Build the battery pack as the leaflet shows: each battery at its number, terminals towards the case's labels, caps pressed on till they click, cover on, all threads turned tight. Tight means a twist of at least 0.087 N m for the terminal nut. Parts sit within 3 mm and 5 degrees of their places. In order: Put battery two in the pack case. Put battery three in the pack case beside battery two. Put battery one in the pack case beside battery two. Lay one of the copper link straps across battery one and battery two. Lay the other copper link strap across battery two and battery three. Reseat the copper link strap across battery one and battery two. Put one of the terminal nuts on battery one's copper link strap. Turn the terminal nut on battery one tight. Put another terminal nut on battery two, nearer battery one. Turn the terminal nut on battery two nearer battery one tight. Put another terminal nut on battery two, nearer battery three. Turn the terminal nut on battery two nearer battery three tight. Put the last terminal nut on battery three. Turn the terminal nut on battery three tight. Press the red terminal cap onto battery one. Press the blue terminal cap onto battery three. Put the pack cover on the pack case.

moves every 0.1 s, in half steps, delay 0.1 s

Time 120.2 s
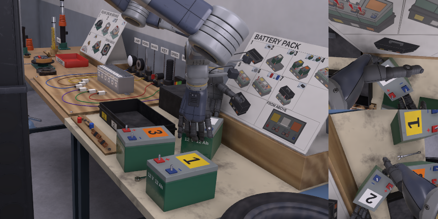C519 R537605526525568569476573436000t556603575i524599626m506603629r487598624l464616594e530527438 L545605548474568431477427436090t605497584i524394624m499390627r489396622l464384593e479530591

L496500497
hold
R500500510l499502498 L495500493498500500500i501501500m495503501r502501500
R504500515 L494500487m494504501
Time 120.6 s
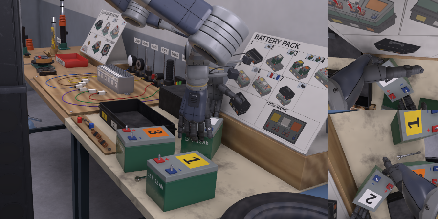C519 R537605526525569568476573436000t556603575i524598627m506602629r487597624l464615594e530527438 L545605549475568431477427436088t605497584i525397625m499392628r489399623l464384593e479531591

R507500519 L493498481m494507502
R508496526509500497500 L488496472i500501500
R511492532511500496500i499495501m500495501r500496501 L486496463491502503500m495509502
R512490538515498494500m500494501 L485496457487502504500m496511502r504503500
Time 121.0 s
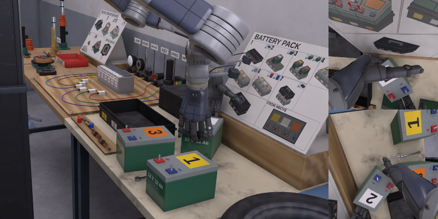C519 R537605527525569568476572435000t556603575i524601626m506605629r487600623l464615594e530527439 L545605548476570433476428434090t605497584i524395624m498389628r488396623l464384593e479531591

R514490541 L482494450485502504500i501505502m495512502r503506501
R513488545517500493500i500490503 L480496448485502506500m496513503
R509490546519502493500m500488503l500501499 L478498452485504506500
R500490549519504493500 L470500459485506506500
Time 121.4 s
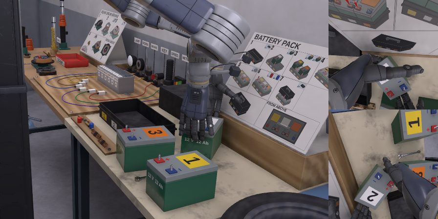C519 R538604528524570568476572435000t556603575i523608623m506612627r487607622l464616593e531526441 L545604546475569432476428435096t605497584i524387621m497382625r487389620l464384593e479531591

R490492551519506493500l500499500 L463500468483508505500
R479494555521508493500 L454502474483508505500
R474494557521510493500 L451502476485508508500
R481494554519512493500r499484504 L458502471485508508500r503513504
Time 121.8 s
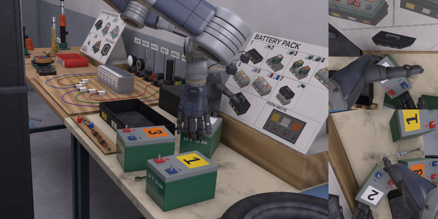C519 R536603530527569567474572435000t556603575i525610622m508615626r489610621l464615593e531528443 L542604547472570434472428436096t605497584i524384620m497381625r488388620l464384593e476532594

R493494545 L467502466485506508500
Ri498484505l500500501
R508494536521504495500r500483504 Li501514506
hold
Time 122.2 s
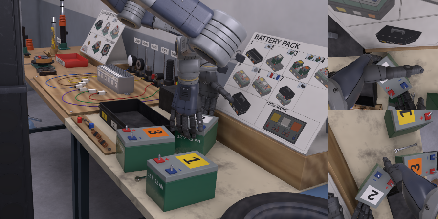C519 R532603533530569565472572436000t556603575i525610622m507615626r489610621l463616593e530529446 L539604549470570435469429437096t605497584i524384620m497380625r488387619l464384593e474532595

hold
R506490537 L476498460
R506488537 L476496460e503504494
R506484537 L476494460
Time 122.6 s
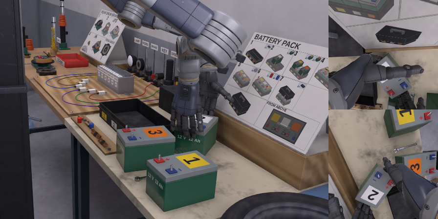C519 R532603533530569565471572437000t556603575i525610623m508615626r489610621l464616594e530529446 L539604549469570435470428437096t605497584i524384620m497379625r488387619l464384593e474532595

R506482535 L476490460
R506482535m499483504
Rm499484504
Rm500484504
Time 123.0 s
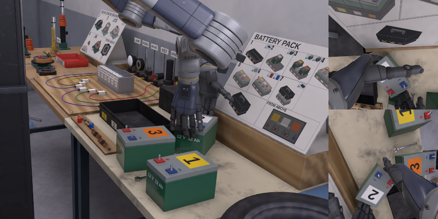C519 R532603533530569566471573437000t556603575i525611622m507616626r489610621l464616594e530530445 L539603549469569435470428437096t605497584i524383619m497378624r488385619l464384593e474531596

Rm500485504
R509484534
R509482534m500485504 L479492458
R511480534m500485504r500482504 L479490458
R511480534m500485504r500482504 L479488458
R509478534m500485505r500482504 L479486458
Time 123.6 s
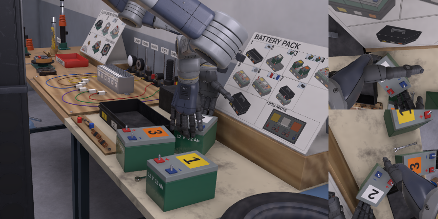C519 R532603533530569566471573438000t556603575i525612622m508617626r489612620l464616594e530530445 L539603549469569435471428438096t605497584i524382619m497377624r487384619l464384593e474531596

R509478532m500485505
Rm500485505r500482505
Rr500482505
Rm500485505 L481488456487502506500
Rm500485505
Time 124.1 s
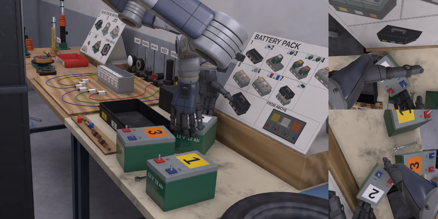C519 R532602534531568566471573438000t556603575i525613621m508619626r489613620l464616594e530529445 L539603549469568434471427438096t605497584i524381618m497376624r487383618l464384593e474532596

Rm500485505r500482505
R509482530m500485505
Rm500486505 L481488456
R511480532r500482505 L479486454
R511478532 L479484454
Rr500482505
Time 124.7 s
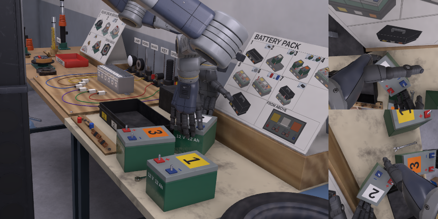C519 R532602534531568566471573438000t556603575i525613621m508621626r489614619l464616594e530529445 L538603549468568434471427438096t605497584i524380618m497376623r487383618l464384593e474531596

R509478532m500485505r500482505 L481484456
Rm500485505
Rm500485505r500482505
Rm500485505
Rm500486505r500482505
R511478530 L481484454
Rr500482505
R511476532r500482506 L481482454
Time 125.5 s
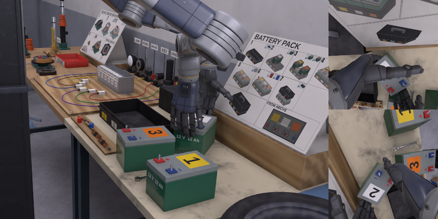C519 R532601534531568566471573438001t556603575i525615620m508623625r490616618l464616594e530529445 L538602549468568434471427438096t605497584i524380617m496375623r487383618l464384593e474531596

R509476532r500482506
R509476532m500485506r500482506
Rm500485506r500482506
Rm500485506
Rm500485506r500482506
Rm500486506
R509476532r500482506 L481484456
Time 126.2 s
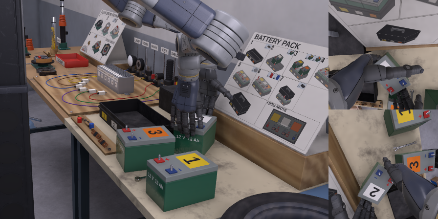C519 R532601534531568566471573438002t556603575i525616619m509625625r490618618l464616594e530529445 L538602548468568434471427438096t605497584i524380617m496375623r487383618l464384593e474531597

R511474532r500483506 L481482454
R511472532 L481478454
R509472532 L481478454
R509474532m500485506 L481482454485502504500
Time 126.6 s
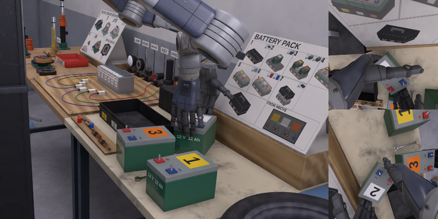C519 R533600534531568566471573438003t556603575i526617619m509626625r490619617l464616594e531529445 L538601548468568434471427438096t605497584i524379617m496375623r486383618l464384593e474531597

Rm500486506r500482506 L483484455
hold
Rr500483506
hold
R509474532m500486506 L481482456
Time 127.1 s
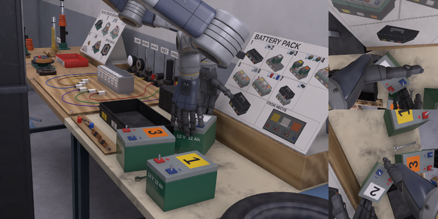C519 R533600534531568566471573438004t556603575i526618619m509627624r490620617l464616594e531528445 L538601548468567433471426439096t605497584i524380617m496375623r486382618l464384593e474531597

R509472532 L481478456
R509468532 L481476454
R509468532 L483474455
R509472532r500483506
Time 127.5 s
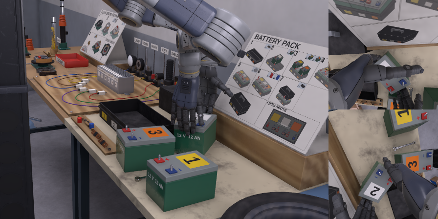C519 R532598534531568566471573438004t556603575i526618618m510627624r490620617l464616594e531528445 L538599548468567433471426439096t605497584i524379617m496375623r486382618l464384593e474531597

hold
Rm500486506
L481484456
hold
R509476532m500486506
R509472532517500493500 L481480454
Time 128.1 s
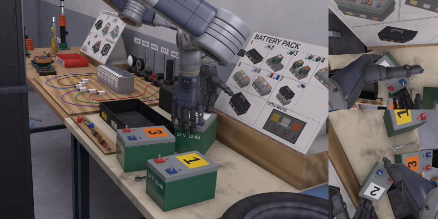C519 R533598534531568566471573438005t556603575i526618618m510627624r490620617l464616594e531528445 L538599548468567433471426439096t605497584i524379617m496375623r486382618l464384593e474531598

R509468532 L481474454
R511466534m500486507r500483507 L481472454
R511466534 L483472455
R509466532m500486507r500483507 L483474455
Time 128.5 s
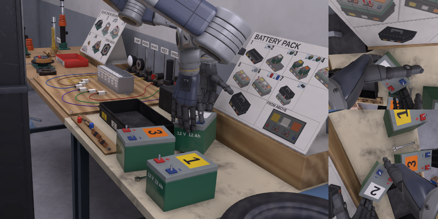C519 R533596534531568567471574439005t556603575i526619618m510628624r491621616l464616594e532527445 L538597548468568434471426439096t605497584i524379617m496375623r486382618l464384593e474530598

R509468532 L483474455
Rm500486507
Rr500483507
hold
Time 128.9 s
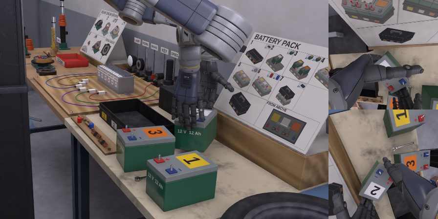C519 R533594534531568567471574439006t556604575i526620618m510629623r491622616l464616594e532526445 L538595548468568434471426439096t605497584i524379617m496375623r486382618l464384593e474530598

Rm500486507
R509476532 L481484454
R509472534 L479478454
R511466534 L480472452
R509462534m500486507 L480470452
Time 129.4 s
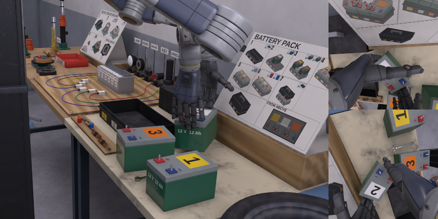C519 R533593535531568567471574439006t556603575i526620617m511629623r491622616l464616594e532526445 L538594548468568434471426439096t605497584i524379617m496375623r486382618l464384593e474530598

R509462534r500483507 L480470452
R511464534 L481472452
R511468534m500487507 L481474454
hold
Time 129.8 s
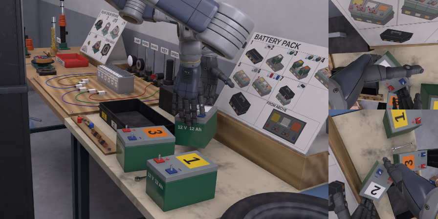C519 R533590535531568566471573438006t556603575i526620617m511630623r491623616l464616594e533525445 L538591548468568434472427438096t605497584i524378616m496374623r486382618l464384593e474529599

hold
hold
R509470534m500487507 L481478452
R509464534r500483507 L481470452e509494493
R509460534 L481466452485504504500e509492493
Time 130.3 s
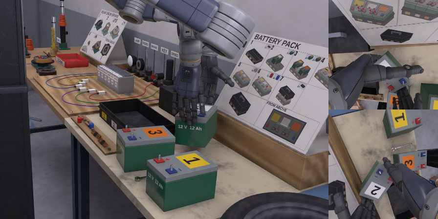C519 R533590535531568566471573438006t556603575i526620617m511630623r491623615l464616594e533524445 L538591548468568434472426438096t605497584i524378616m496374623r486382618l464384593e474528599

R509460534 L480468452e509496493
R509464534 L480470452
R511468534 L481474454
R511472534 L481478454
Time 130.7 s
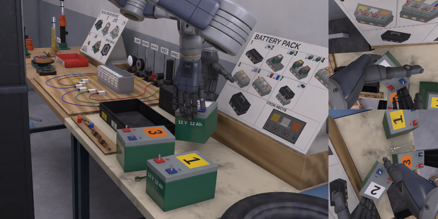C519 R533586535531568566471573438007t556603575i526620617m511630623r491623615l464616594e534523445 L538587548468568434471426439096t605497584i524378616m496374623r486381617l464384593e475526600

hold
Rm500487507
L480484452
R509476534 L480482452
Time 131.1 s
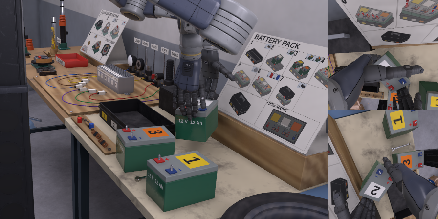C519 R533585535531568566471573438007t556603575i526620617m511630623r492623615l464616594e534523445 L538586548468568434471426439096t605497584i524378616m496374623r486382617l464384593e475526601

R507470534517502493500 L479478454
R506464535r500483507 L477472456485504504500
R504462537517504493500 L475468455485506504500
R504462537 L477468458487506504500
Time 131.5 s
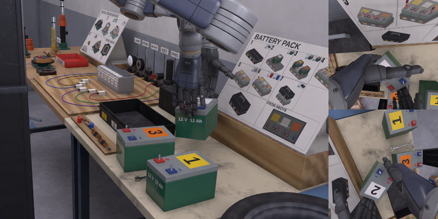C519 R533583535532568566471574439007t556603575i527620617m511630623r492623615l464616594e534522445 L537584548468568434471426439096t605497584i524378616m496374623r486381617l464384593e474526601

R506464537m500487507 L477470458487506504500
R508468536517502495500 L477474456
hold
R511476532517502493500
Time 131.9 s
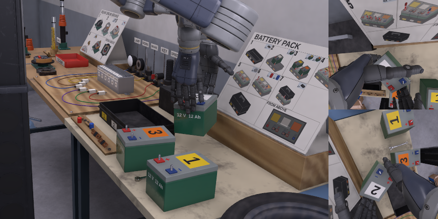C519 R532581536533568566470573439007t556603575i527620617m511630623r492623615l464616594e535521447 L537582549466568435470427439096t605497584i524378616m496374622r486381617l464384593e474525602

R511478532 L481484454485504504500
Rr500483507
hold
R509478534 L477484456
R499478542517506493500 L470484463487508504500
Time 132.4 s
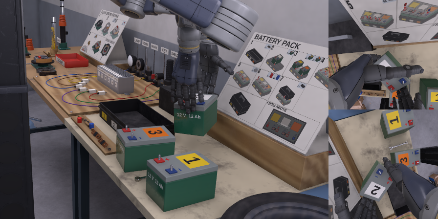C519 R532581536533568566470574440007t556603575i527620617m511630623r492623615l464616594e535521447 L537582549466568435470426439096t605497584i524378616m496374622r486381617l464384593e474525602

R489478553515510492500 L462486473487512506500
R482478560515512492500m500487507r499483507 L455486480485516506500
R482478560517514493500 L452486482485516506500
R489478555517514493500 L455486476487514504500
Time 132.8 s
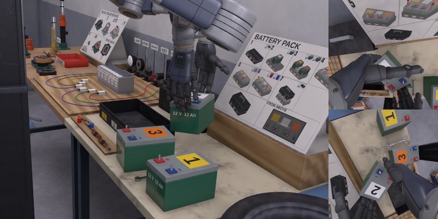C519 R527581540538568563466573441007t556603575i527620617m512630623r492623615l464616594e535524455 L533582553461567437466426442096t605497584i524378616m496374622r486381617l464384593e471525605

R498478546517510493500 L462486470487512504500
R497498495500500500500 L497496495500500500500
hold
Rm500491504
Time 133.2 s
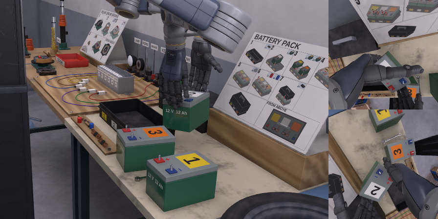C519 R523581542539569560463572441001t556603575i525614621m512625626r491616618l464616594e534524457 L531582556460569440463428442096t605497584i525383619m496380625r486388620l464384593e470525606

hold
L500500502
hold
hold
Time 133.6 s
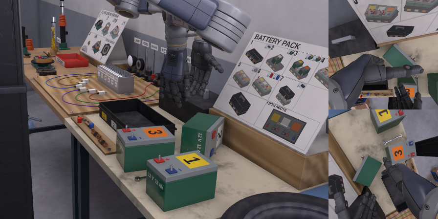C519 R524581542540568562464573442000t556603575i523593628m512616630r491607622l464616594e534524457 L531582554460568438464427443085t605497584i525398626m497395630r488403624l464384593e470525605

hold
hold
hold
Lm496504500
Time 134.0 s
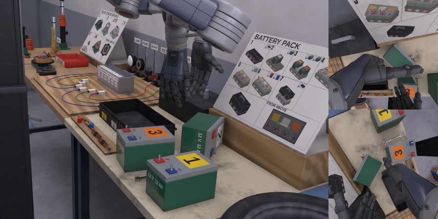C519 R524581542540568562464573443000t556603575i523593628m512616630r491606622l464616594e534524457 L530581554460568438464426443085t605497584i525398626m497395630r488403624l464384593e470525606

hold
L492496509
L482494521
L469494541
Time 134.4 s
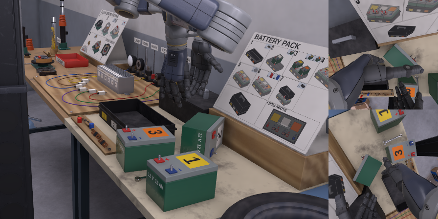C519 R524581542540568562464573443000t556603575i523593628m512616630r491606622l464616594e534524457 L530581556460568438464426443085t605497584i525398626m497396630r487404624l464384593e469525606

L458492560
R498500500498506502500 L450488573e441498541
R502502500493516505500 L444488580e434494542
R508506501488530512500 L444488584e431494537
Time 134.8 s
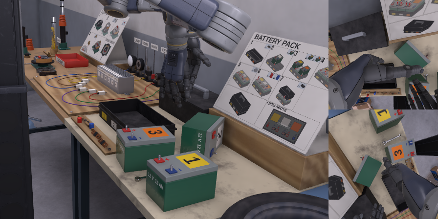C519 R524581542541569559461572443000t556603575i523593628m512616630r491606622l464616594e534524457 L520580569460568438464427443085t605497584i525398626m497396630r487404624l464384593e459526613

R512512502483542517500 L444488582500502500500e432494531
R516514501482550523500 L448490570505514497500e439490526
R518516499482554525500 L453492553508532491500e450488520
R520516499483556528500 L462494532512544486500e461486516
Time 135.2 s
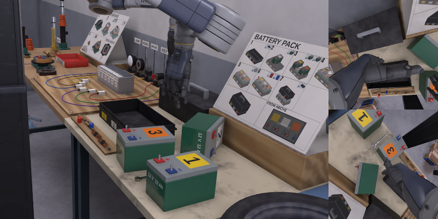C519 R528584541546582535433557452000t556603575i523593628m512616630r491606622l464616594e533526464 L508578586457570443458429444085t605497584i525398626m497396630r487404624l464384593e443525620

R521516497487556530500 L472496512515552482500e472488512
R523518498489556531500 L478498498513558480500e474490510
R523518498493556531500 L481500495511558480500e472492508
R523518496497556532500 L479500494509558479500e466494507
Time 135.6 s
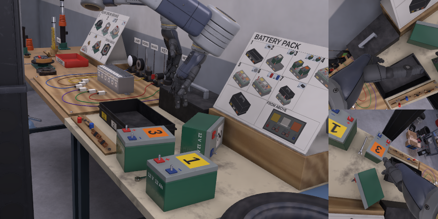C519 R532589541534594507408535482000t556603575i523593628m512616630r491606622l464616594e531529470 L502578590450581469429441461085t605497584i525398626m497396630r487404624l464384593e435522623

R523518494501556533500 L477500494508558477500e459496505
R523518494505552531500 L476500496506558477500e449498504
R521516495506548527500 L476500496502558476500e443498501
R515512494505540521500 L476500496498560475500e438498498
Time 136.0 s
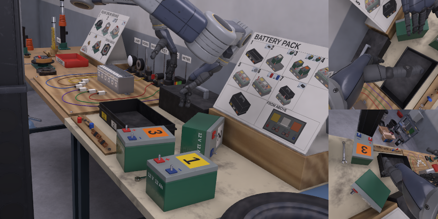C519 R537594540508600498404508527000t556603575i523593628m512616630r491606622l464616594e528533468 L497579591459591498409459501085t605497584i525398626m497396630r487404624l464384593e422521624

R511508494506528515500 L474502498496560475500e434498493
R507504497503514509500 L474502500494558477500
R500502498502504502500 L476502500491558478500
L475502502489558478500
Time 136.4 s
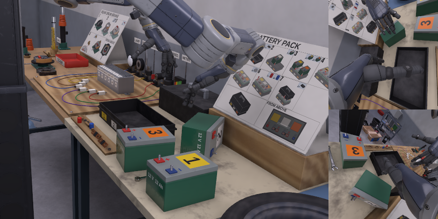C519 R539595539500600500408500540000t556603575i523593628m512616630r491606622l464616594e528535467 L493579591476597508411475538085t605497584i525398626m497396630r487404624l464384593e411521623

L475502504487558480500
L477502504487556482500
L479502503486552484500
L484500501488542486500
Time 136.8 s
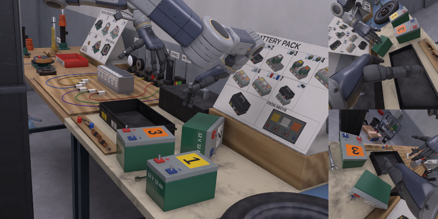C519 R539595539500600500408500539000t556603575i523593628m512616630r491606622l464616594e527535467 L488580592495600503436494577085t605497584i525398626m497396630r487404624l464384593e400523619

L488500500493530491500
L492500499497518495500
hold
hold
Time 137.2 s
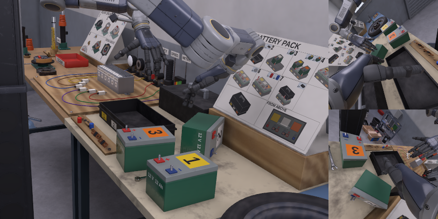C519 R539595539500600500408500539000t556603575i523593628m512616630r491606622l464616594e527535467 L487581592501600500448500586085t605497584i525398626m497396630r487404624l464384593e400524618

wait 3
R499498496 L499500496
hold
hold
Rt500500501
Rt505497502i500504499
Rt525476511i500515495m499504498r500502499l500501499
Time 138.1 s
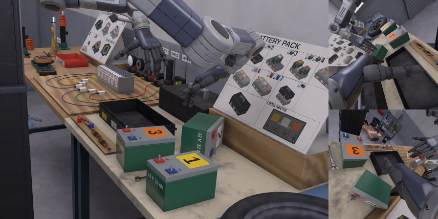C519 R539595539500600500408500539000t556603575i523593628m512616630r491606622l464616594e527535467 L487581592500600500448500586085t605497584i525398626m497396630r487404624l464384593e400524618

Rt528442527i499528488m496507494r499510495l501503498
Rt504410538i498530484m494513485r498516490l504505495
Rt460396529i498524485m494512483r497517488l505506494
Rt434413507i499514487m496509486r497515488l504507492
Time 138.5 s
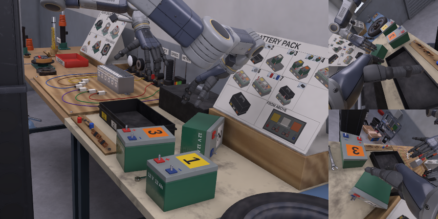C519 R539595539500600500408500539071t578536609i522619617m507624621r490618615l466619590e527535467 L487581592500600500448500586085t605497584i525398626m497396630r487404624l464384593e400524618

Rm498506491
Rt471475488m499501495r499506495l501503496
Rt495490493
Rt498496496r500501499
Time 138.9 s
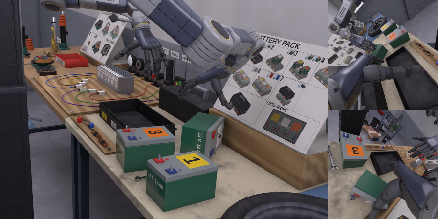C519 R539595539500600500408500539096t517466610i521629607m504630609r488630605l469623586e527535467 L487581592500600500448500586085t605497584i525398626m497396630r487404624l464384593e400524618

Rt498500499i500500501m500499501r500498501l501500500
R499510496t497508507i500491508m500491508r500489508l502495506
R499528496t498512509i500488510m500489510r500487510
R498546498500502500500t500512509i500488509m500489509r500489509l501495505
